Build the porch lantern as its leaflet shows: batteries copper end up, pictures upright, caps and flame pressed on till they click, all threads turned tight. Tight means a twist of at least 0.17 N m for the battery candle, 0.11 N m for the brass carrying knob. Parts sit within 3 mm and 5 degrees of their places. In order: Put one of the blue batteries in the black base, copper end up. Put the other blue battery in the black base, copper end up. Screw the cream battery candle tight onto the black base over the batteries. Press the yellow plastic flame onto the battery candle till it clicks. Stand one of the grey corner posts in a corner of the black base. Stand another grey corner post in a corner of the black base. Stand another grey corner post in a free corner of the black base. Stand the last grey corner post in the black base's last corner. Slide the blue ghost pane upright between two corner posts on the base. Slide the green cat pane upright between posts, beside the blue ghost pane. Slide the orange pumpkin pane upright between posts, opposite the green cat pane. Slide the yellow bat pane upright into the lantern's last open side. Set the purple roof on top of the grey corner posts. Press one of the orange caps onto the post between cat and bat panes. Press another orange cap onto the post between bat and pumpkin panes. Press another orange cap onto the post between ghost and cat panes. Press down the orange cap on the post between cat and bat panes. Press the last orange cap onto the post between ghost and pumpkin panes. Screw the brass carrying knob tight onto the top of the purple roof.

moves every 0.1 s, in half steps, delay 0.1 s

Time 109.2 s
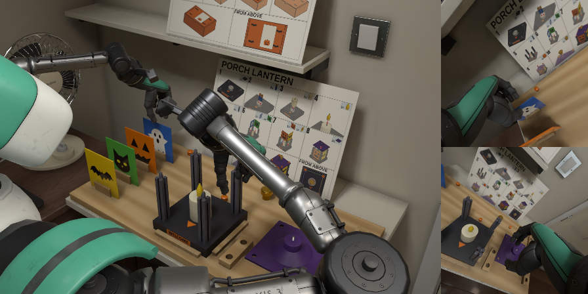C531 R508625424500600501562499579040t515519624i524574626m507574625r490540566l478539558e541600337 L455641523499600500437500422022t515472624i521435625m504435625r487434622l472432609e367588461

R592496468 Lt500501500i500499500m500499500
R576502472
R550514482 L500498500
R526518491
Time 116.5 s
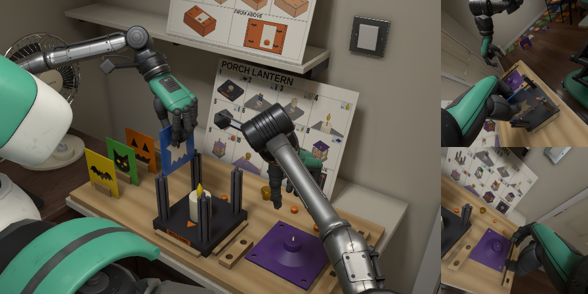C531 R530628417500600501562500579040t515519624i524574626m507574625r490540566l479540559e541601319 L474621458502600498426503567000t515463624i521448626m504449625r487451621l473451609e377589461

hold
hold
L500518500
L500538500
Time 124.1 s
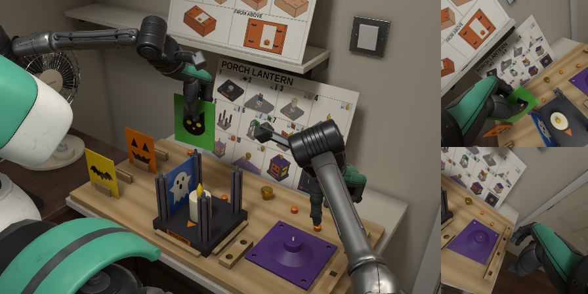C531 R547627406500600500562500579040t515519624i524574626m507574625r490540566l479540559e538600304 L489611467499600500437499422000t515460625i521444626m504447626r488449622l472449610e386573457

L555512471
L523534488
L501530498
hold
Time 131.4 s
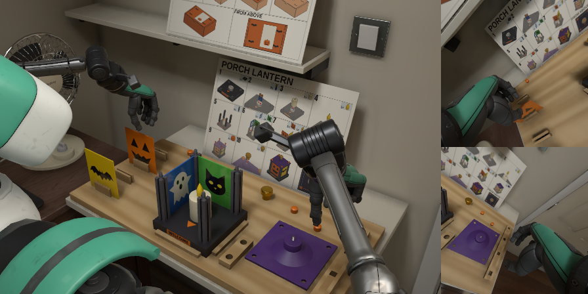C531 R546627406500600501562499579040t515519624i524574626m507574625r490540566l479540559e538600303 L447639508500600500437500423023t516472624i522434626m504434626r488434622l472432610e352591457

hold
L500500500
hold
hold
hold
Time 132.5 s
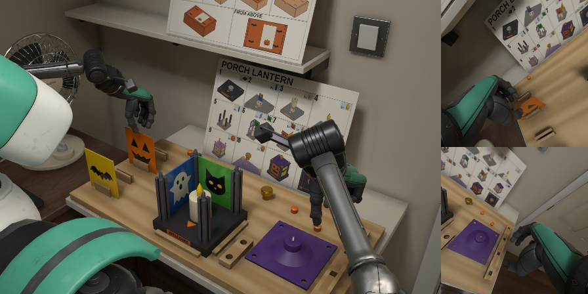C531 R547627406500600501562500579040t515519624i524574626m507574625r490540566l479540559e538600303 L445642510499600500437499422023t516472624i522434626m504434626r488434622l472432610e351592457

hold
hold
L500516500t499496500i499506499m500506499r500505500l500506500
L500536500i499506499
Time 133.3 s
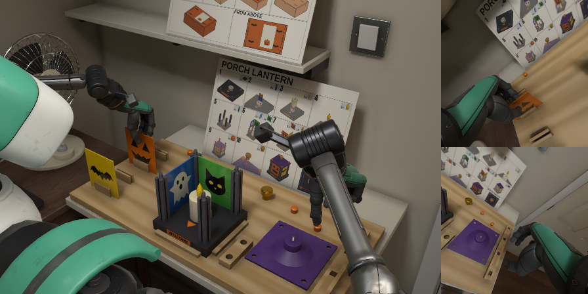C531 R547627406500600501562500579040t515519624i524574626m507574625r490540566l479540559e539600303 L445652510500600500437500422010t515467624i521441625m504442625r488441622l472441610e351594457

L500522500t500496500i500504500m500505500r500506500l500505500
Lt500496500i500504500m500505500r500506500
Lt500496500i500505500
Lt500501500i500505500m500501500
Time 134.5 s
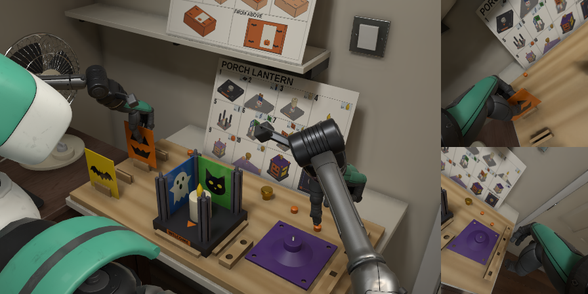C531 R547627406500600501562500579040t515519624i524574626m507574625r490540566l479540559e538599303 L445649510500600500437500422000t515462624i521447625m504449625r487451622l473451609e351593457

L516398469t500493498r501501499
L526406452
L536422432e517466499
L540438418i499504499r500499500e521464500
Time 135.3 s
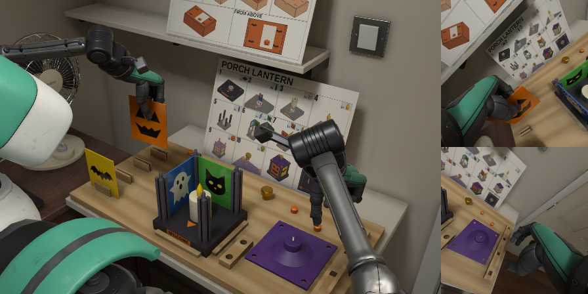C531 R547627406500600501562500579040t515519624i524574626m507574625r490540566l479540559e538600303 L458620483500600501437500422000t515462624i521446625m504449625r488451621l473451609e357582457

L550482402e552468502
L550484402e559462498
L548486402e562466496
L548484402e567468494
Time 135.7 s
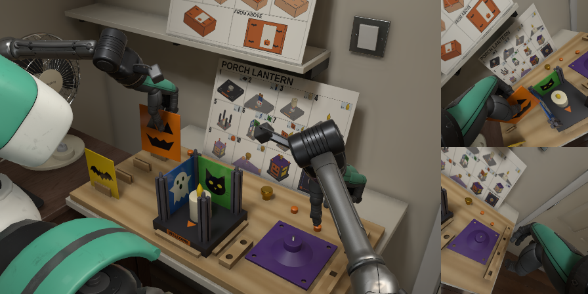C531 R547627406500600500562500579040t515519624i524574626m507574625r490540566l479540559e538600303 L469616462500600500437500422000t515462624i521446625m504449625r488451621l473451609e367575457

L548484402e573468489
L547486406e572468485
L537502428
L523512455
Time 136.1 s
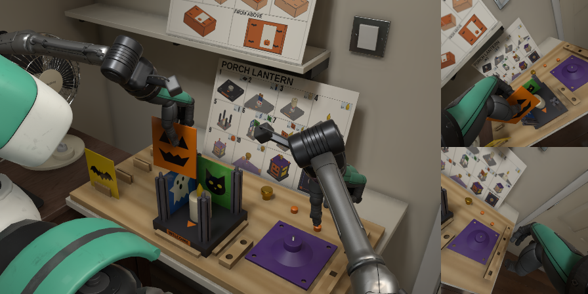C531 R547627406500600500562500579040t515519624i524574626m507574625r490540566l479540559e538600303 L479613442500600501437500422000t515462624i521446625m504449625r488451621l473451609e382568455

L509512480
hold
hold
Lt499493498m501502499
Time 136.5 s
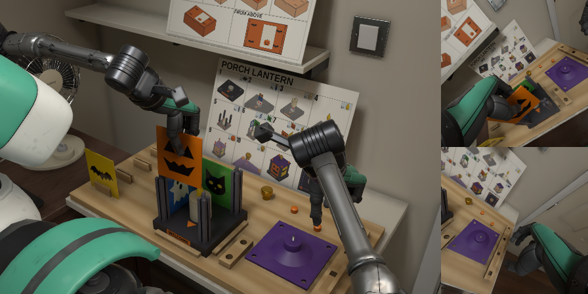C531 R547627406500600501562500579040t515519624i524574626m507574625r490540566l479540559e538600303 L481615438500600500437500422000t515462624i521446625m504449625r488451621l473451609e387568454

hold
L503500499502504501500
L503502499504508501500
L501504498504510501500
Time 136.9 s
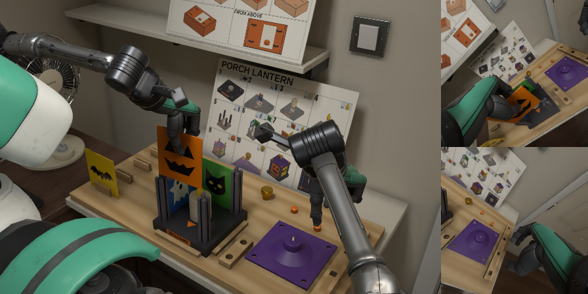C531 R547627406500600501562500579040t515519624i524574626m507574625r490540566l479540559e538600303 L481615438500600501436501424000t515461624i521446625m504449625r488451621l473451609e387568454

L499504497504510501500
L499506497504508501500
L501506498504508501500
L502506501504510499500
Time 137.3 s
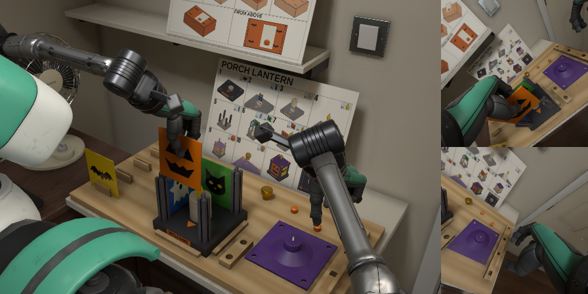C531 R547627406500600501562500579040t515519624i524574626m507574625r490540566l479540559e538600303 L481617438499600504431502428000t515461624i521446625m504449625r488451621l473451609e387568455

L500506500504510499500
L498506499
L500506500
L500506500
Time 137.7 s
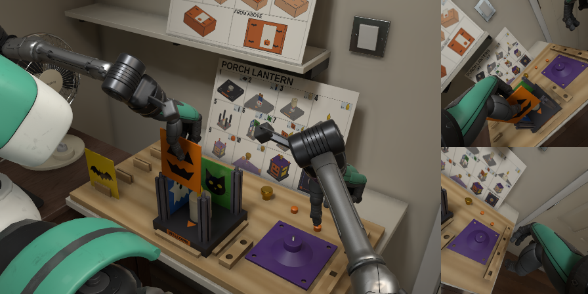C531 R547627406500600501562500579040t515519624i524574626m507574625r490540566l479540559e538600303 L481618438499600506427504432000t515461624i521446625m504449625r488451621l473451609e386569455

L501506498
L503506497
L503506497
L501506498498500499500
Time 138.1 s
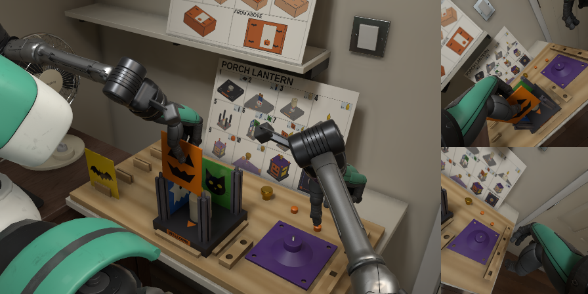C531 R547627406500600501562500579040t515519624i524574626m507574625r490540566l479540559e538600303 L482620437499600506427504432000t515461624i521446625m504449625r488451621l473451609e386570455

L497506501497500497500
L494506506495500494500
L491504508494500494500
L492502504
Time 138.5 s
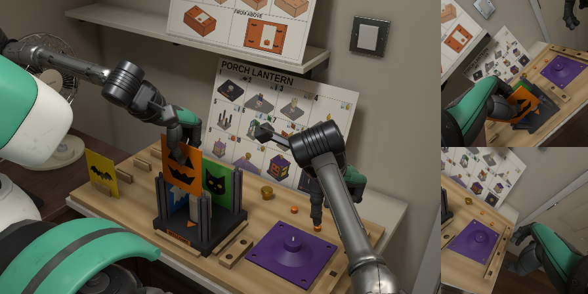C531 R547627406500600501562500579040t515519624i524574626m507574625r490540566l479540559e538600303 L482621438501600504427504432000t515461624i521446625m504449625r488451621l473451609e385571456

L497500501499500497500
hold
hold
L500518500e500500500
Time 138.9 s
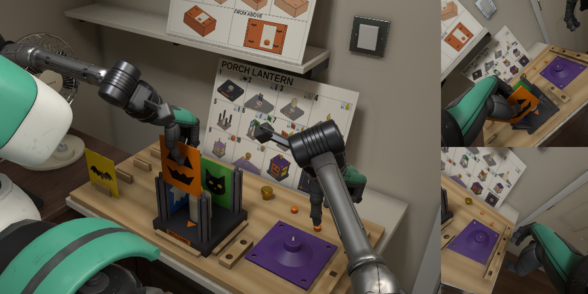C531 R547627406500600501562500579040t515519624i524574626m507574625r490540566l479540559e538600303 L481621438503600502427504432000t515461624i521446625m504449625r488451621l473451609e383572457

L498538499e501506503
L498556499
L500568500
L500578500m500501500
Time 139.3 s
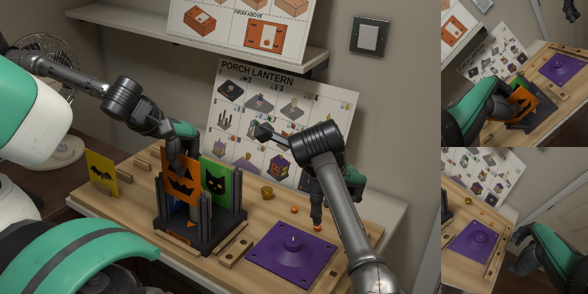C531 R547627406500600501562499579040t515519624i524574626m507574625r490540566l479540559e538600303 L481630438503600502427504432000t515461624i521446625m504449625r488451621l473451609e383574457

L501576498
L500562500500498500500e513520504
L498548499
L498534499
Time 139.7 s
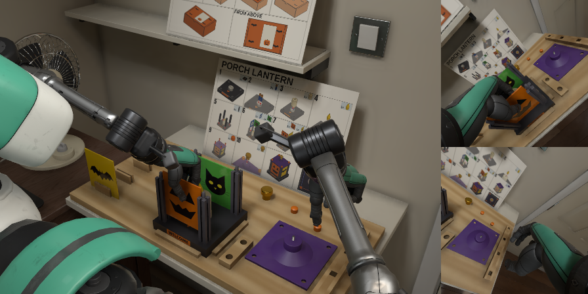C531 R547628406500600500562500579040t515519624i524574626m507574625r490540566l479540559e538600303 L481645438503600502427504431000t515461624i521446625m504448626r488451621l473451609e386580459

L498524499
L500512500
hold
hold
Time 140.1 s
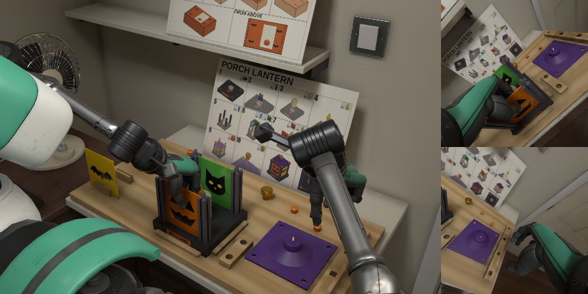C531 R547627406500600501562499579040t515519624i524574626m507574625r490540566l479540559e538600303 L481650438503600502428504431000t515461624i521446625m504448626r488451621l473451609e387583460

Lt499495499i500503499m500502499
Lt500498500i500501500m500501500
Lt500501500i500499500m500499500r500499500
Li500499500m500498500r500498500l500498500
Lt500502500i500498500m500497500r500497500l500497500
L500494500t500502500i500497500m500497500r500497500l500496500
L500474500t500506500i500494500m500493500r500493500l500494500
L500450500t500509500i500491500m500488500r500490500l499486500
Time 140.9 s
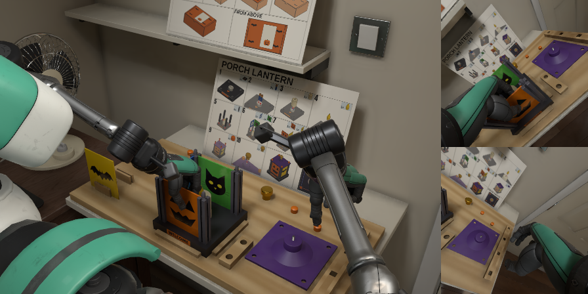C531 R547627406500600501562500579040t515519624i524574626m507574625r490540566l479540559e538600303 L481649438503600502428504431004t515464625i521443626m504445626r488448621l473448609e387583460

L498422499t500507500e488464490
L495406503r500491500e480460490
L470422522500498500500l500495500e454474494
L442456545499496502500m500500499e425494499
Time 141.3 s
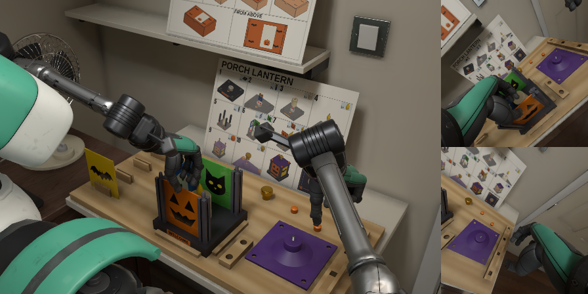C531 R547627406500600501562500579040t515519624i524574626m507574625r490540566l479540559e538600303 L480634439503600503428504431022t515472625i521435626m504434626r488437621l472434609e384576458

L423488559499496502500e406512500
L416508566499496502500e396524497
L414518565497494501500
L414518565497494503500
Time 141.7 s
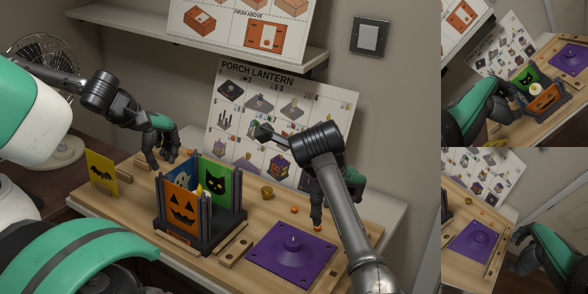C531 R547627406500600501562500579040t515519624i524574626m507574625r490540566l479540559e538600303 L466630450503600502430503429023t515472625i521435626m504434625r488434621l472432609e365578458

L415518563499494504500
L414516565499494502500
L414516565499494502500
L414518565499494502500
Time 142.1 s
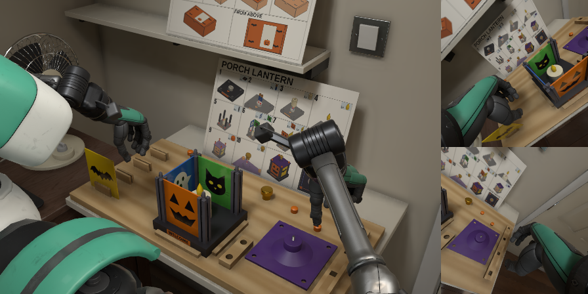C531 R547627406500600501562500579040t515519624i524574626m507574625r490540566l479540559e538600303 L447634464501600501433502426023t515472625i521435626m504434625r488434621l472432609e344587453

L414518565499494504500
L419518563499494504500
L439522546
L464526528
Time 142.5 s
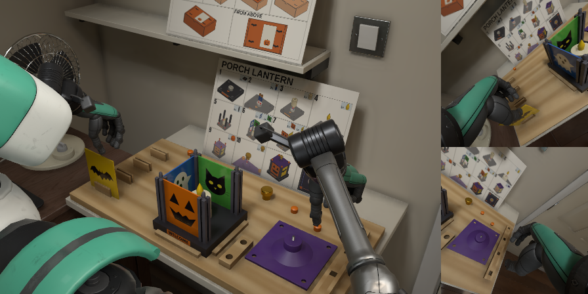C531 R547627406500600501562500579040t515519624i524574626m507574625r490540566l479540559e538600303 L429638477500600500436500423023t515472625i521435626m504434625r488434621l472432609e329595444

L483518514
hold
L500500500500498500500
hold
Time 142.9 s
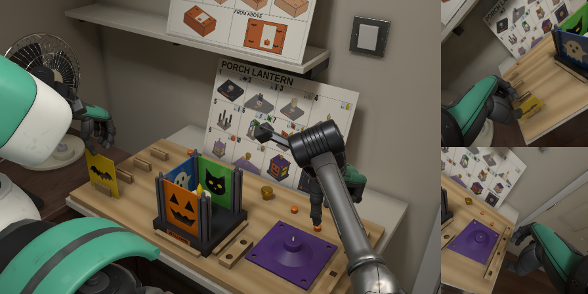C531 R547627406500600501562500579040t515519624i524574626m507574625r490540566l479540559e538600303 L424641481499600500436499423023t515472625i521435626m504434625r488434621l472432609e326597441

hold
L500516500t500496500i500504500m500502500r500502500l500502500
L500534500t500494500i500506500m500505500r500504500l500505500
L501548498t500494500i500506500r500504500
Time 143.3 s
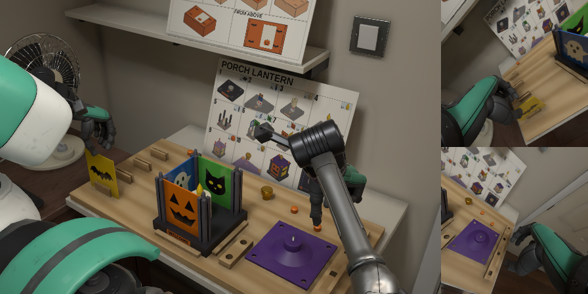C531 R547627406500600501562500579040t515519624i524574626m507574625r490540566l479540559e538600303 L424643481499600500437499422021t515471625i521435626m504434625r488434621l472432609e326597441

L500554500t500494500i500506500m500505500r500505500l500504500
L500550500t500495500i500506500m500505500r500504500l500504500
L498540499t500495500i500506500m500505500r500505500l500504500
L500522500t500495500i500507500m500505500r500505500l500504500
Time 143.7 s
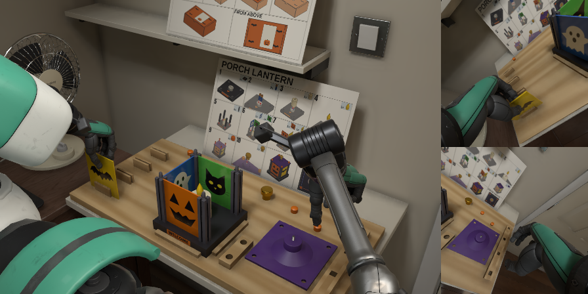C531 R547627406500600501562500579040t515519624i524574626m507574625r490540566l479540559e538600303 L424652481499600500437499422008t515465625i521442626m504440625r488439621l472437609e326599441

L500508500t500494499m500505500r500505500l500504500
Lt500499499i500502499m500505500r500505500l500504500
Lt500496499i500505499m499500500r500506500l500506500
Lt501491497i500507498m500499499r500507500l500508500
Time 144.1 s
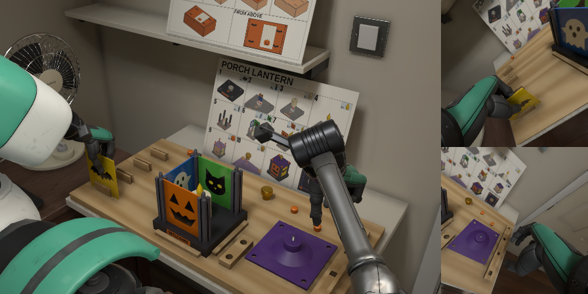C531 R547627406500600501562499579040t515519624i524574626m507574625r490540566l479540559e538600303 L424656481499600500437499422000t515461625i521446627m504446625r488445622l472442609e326599441

L500496500t501489497m500499499
L500476500r500502499
L501452498m500501500r500503499
L506422495501504498500
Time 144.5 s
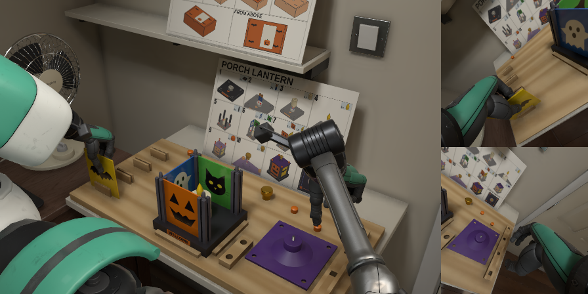C531 R547627406500600501562500579040t515519624i524574626m507574625r490540566l479540559e538600303 L424655481499600500437499422000t515462625i522448626m504446625r487450622l472451609e326599441

L513404492500508500500
Re502500501 L530404484500518500500e518472516
L546416475500528500500
L556434469500534500500
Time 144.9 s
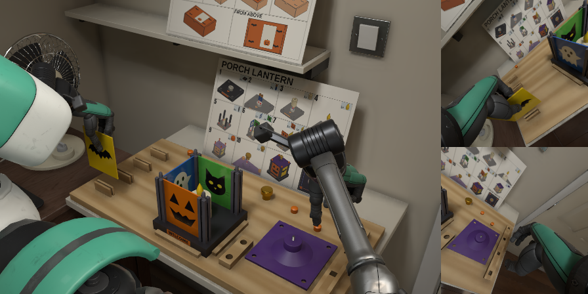C531 R546627406500600501562499579040t515519624i524574626m507574625r490540566l479540559e538600303 L426639480500600500434500425000t515462625i522448626m504447625r487451622l472451609e328596442

L559454466500536500500r501503499
L561462467500536500500
L561468467500538500500
L561470467500538500500e547468523
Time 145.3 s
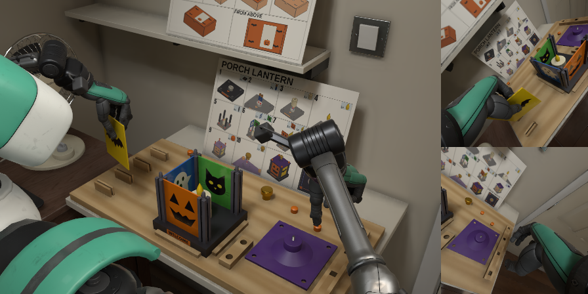C531 R547627406500600501562500579040t515519624i524574626m507574625r490540566l479540559e538600303 L438626473500600500417500444000t515462625i522448626m504447625r487451623l472451609e336589448

L558468468500536500500
L558466468501536498500
L559468466499536497500
L559470466498536499500
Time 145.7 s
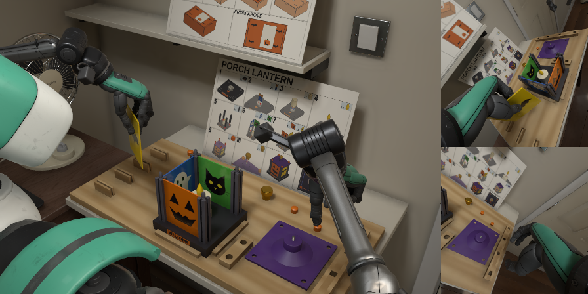C531 R547627406500600501562500579040t515519624i524574626m507574625r490540566l479540559e538600303 L453619466499600500404500472000t515462625i522448626m504447625r487451623l472451609e346583453

L559470466498536499500
L561468467500538500500
L561468467501538498500e565482512
L559470466501536498500t500490497r501503498e567482508
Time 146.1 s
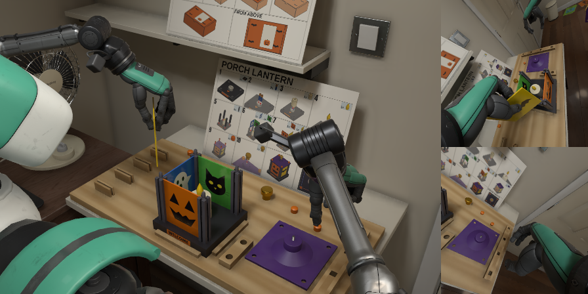C531 R547627406500600501562499579040t515519624i524574626m507574625r490540566l479540559e538600303 L466612458499600500400499499000t515462625i522448626m504447625r487451623l472451609e359580457

L559468466500536500500e572484506
L559468466500536500500e572490504
L559468466499536497500e575492501
L559470466498536499500e581494496
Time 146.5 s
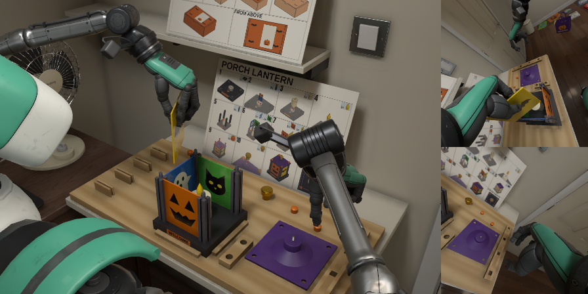C531 R547627406500600501562499579040t515519624i524574626m507574625r490540566l479540559e538600303 L478605451499600500403499526000t515462625i522448626m504447625r488452622l472451609e375576458

L559472466500536500500e583494490
L559482466500536500500e584498487
L556496467501536498500e578504485
L543534476501528498500e555516492
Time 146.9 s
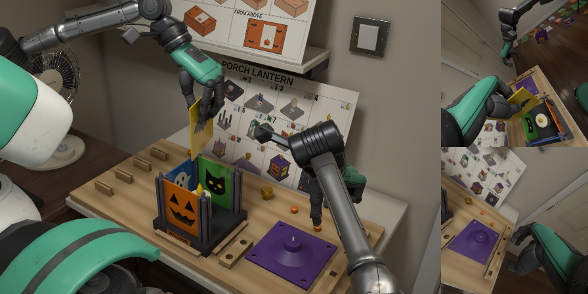C531 R547628406500600500562500579040t515519624i524574626m507574625r490540566l479540559e538600303 L491600444499600500414500551000t515462625i522448626m504447625r488452622l472451609e392575457

L528572486500518500500
L513574493
L503560499
L500532500
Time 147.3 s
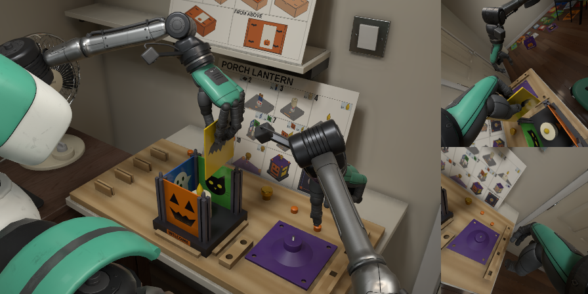C531 R547628406500600501562500579040t515519624i524574626m507574625r490540566l479540559e538599303 L498611440499600500423500563000t515462625i522448626m504447625r488452622l472451609e400581456

hold
hold
hold
L499502497503504499500
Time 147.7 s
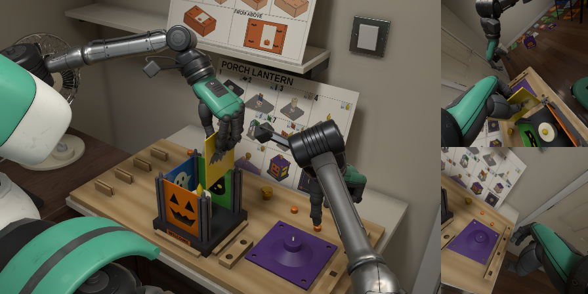C531 R547627406500600501562500579040t515519624i524574626m507574625r490540566l479540559e538599303 L498616440500600500423500563000t515462625i522448626m504447625r488452622l472451609e400583457

L497506497504508495500
L497508495504510495500
L497508497504510495500
L499508497
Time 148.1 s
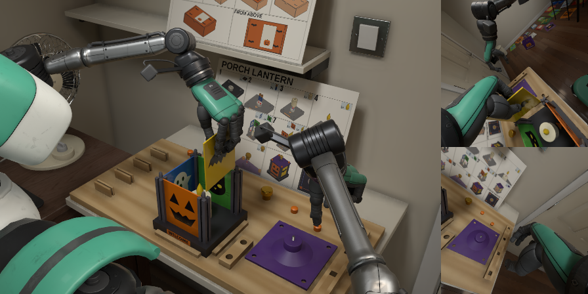C531 R547627406500600501562500579040t515519624i524574626m507574625r490540566l479540559e538599303 L498617440502600501425501566000t515462625i522448626m504447625r488452622l472451609e399584457

L498506499
L499506497
L499508497
L499506497
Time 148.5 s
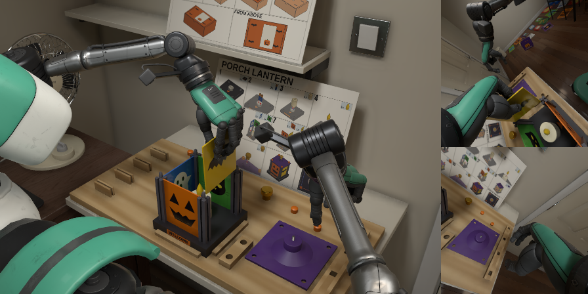C531 R547627406500600501562500579040t515519624i524574626m507574625r490540566l479540559e538599303 L498618440504600503427501569000t515462625i522448626m504447625r488452622l472451609e399585458

L497504497
L498506499499500502500e503492499
L501508503497500503500e507496498
L505506506494500505500
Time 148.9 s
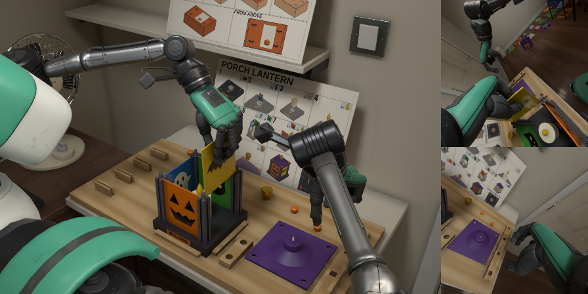C531 R547627406500600501562500579040t515519624i524574626m507574625r490540566l479540559e538600303 L497620439503600502427501569000t515462625i522448626m504447625r488452622l472451609e398585458

L506504506494502506500
hold
L502500501497500501500
hold
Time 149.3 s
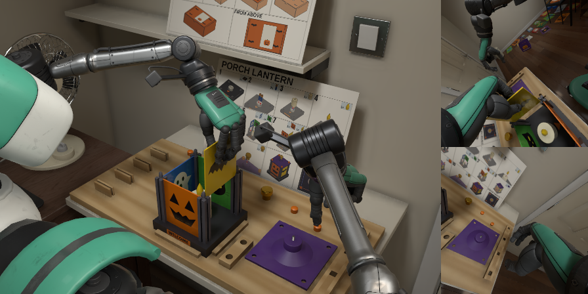C531 R547627406500600501562500579040t515519624i524574626m507574625r490540566l479540559e538600303 L498621440499600499428500569000t515462625i522448626m504447625r488452622l472451609e401586457

L498498499
hold
hold
L500518500
L500538500
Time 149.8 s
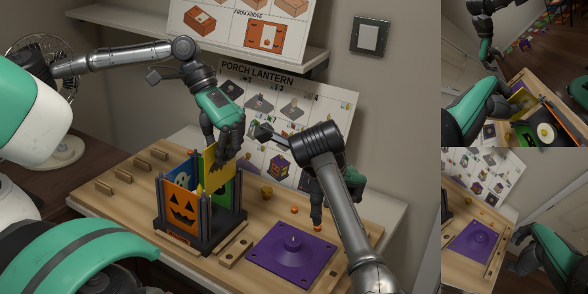C531 R547627406500600501562500579040t515519624i524574626m507574625r490540566l479540559e538600303 L498621440499600498428501569000t515462625i522448626m504447625r488452622l472451609e401586457

L500558500
L499570502
L499578502e496530505
L500576500e497524503
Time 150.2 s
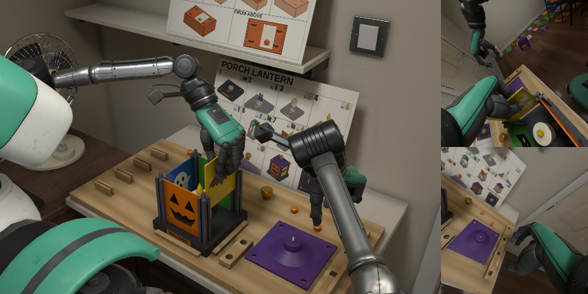C531 R547627406500600501562500579040t515519624i524574626m507574625r490540566l479540559e538600303 L498633440499600498428501569000t515462625i522448626m504447625r488452622l472451609e401591458

L501562498e495526503
L498548499e495524503
L498534499e497516501
L500522500
